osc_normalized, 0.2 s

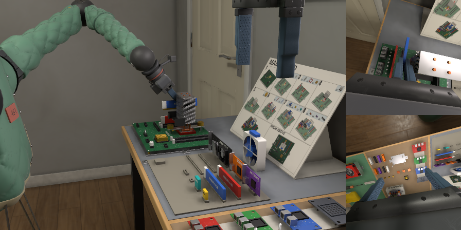R 577 -591 361, 0 0 -100, 0 100 0, 110. L 682 207 109, 62 0 -79, 0 -100 0, 6. Base. Camera 324 -1054 435, 25 93 -28, 96 -26 -2

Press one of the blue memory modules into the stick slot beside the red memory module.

[-0.001, 0.003, 0.002, 0.000, 0.000, 0.000, -1.00, 0.002, 0.008, -0.183, 0.000, 0.000, 0.000, 1.00, 0.000, 0.000, 0.000]
